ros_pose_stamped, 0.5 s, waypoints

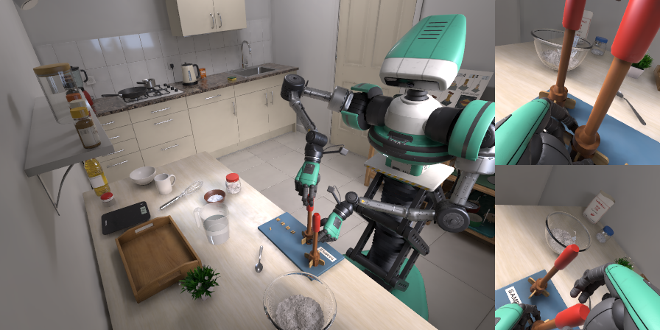R 441 -113 227, -2 2 -100, 92 40 -1, 39, tips 15 20 124, 24 73 125, 6 74 125, -10 41 66, -21 39 59. L 436 -114 37, 51 -56 -65, -74 -67 -1, 20, tips 16 -23 124, 17 -72 125, 6 -45 63, -10 -43 56, -22 -41 51. Base. Camera 1086 430 855, -49 -72 -49, -79 60 -8
right_pose: {position: {x: 0.4410, y: -0.1133, z: 0.2270}, orientation: {x: -0.549, y: -0.835, z: -0.004, w: 0.015}}
right_gripper: {position: 0.0388}
right_thumb: {thumb_x: 0.0146, thumb_y: 0.0196, thumb_z: 0.1245}
right_index: {index_x: 0.0241, index_y: 0.0730, index_z: 0.1249}
right_middle: {middle_x: 0.0062, middle_y: 0.0737, middle_z: 0.1252}
right_ring: {ring_x: -0.0102, ring_y: 0.0406, ring_z: 0.0659}
right_little: {little_x: -0.0212, little_y: 0.0395, little_z: 0.0593}
left_pose: {position: {x: 0.4363, y: -0.1140, z: 0.0371}, orientation: {x: 0.828, y: -0.372, z: 0.385, w: 0.168}}
left_gripper: {position: 0.0203}
left_thumb: {thumb_x: 0.0159, thumb_y: -0.0229, thumb_z: 0.1240}
left_index: {index_x: 0.0167, index_y: -0.0718, index_z: 0.1250}
left_middle: {middle_x: 0.0063, middle_y: -0.0446, middle_z: 0.0630}
left_ring: {ring_x: -0.0100, ring_y: -0.0431, ring_z: 0.0557}
left_little: {little_x: -0.0218, little_y: -0.0415, little_z: 0.0506}
base: {forward: 0.0000, left: 0.0000, turn_left: 0.000}

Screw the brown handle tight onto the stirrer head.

right_pose: {position: {x: 0.4434, y: -0.1156, z: 0.2275}, orientation: {x: -0.206, y: -0.979, z: -0.008, w: 0.012}}
right_gripper: {position: 0.0391}
right_thumb: {thumb_x: 0.0146, thumb_y: 0.0197, thumb_z: 0.1245}
right_middle: {middle_x: 0.0062, middle_y: 0.0743, middle_z: 0.1252}
right_ring: {ring_x: -0.0104, ring_y: 0.0408, ring_z: 0.0652}
right_little: {little_x: -0.0217, little_y: 0.0397, little_z: 0.0593}
left_pose: {position: {x: 0.4366, y: -0.1143, z: 0.0350}, orientation: {x: 0.826, y: -0.371, z: 0.389, w: 0.168}}
left_gripper: {position: 0.0049}
left_thumb: {thumb_x: 0.0181, thumb_y: -0.0629, thumb_z: 0.1081}
left_index: {index_x: 0.0215, index_y: -0.0301, index_z: 0.1051}
left_middle: {middle_x: 0.0063, middle_y: -0.0446, middle_z: 0.0629}
left_ring: {ring_x: -0.0101, ring_y: -0.0434, ring_z: 0.0556}
left_little: {little_x: -0.0214, little_y: -0.0415, little_z: 0.0506}
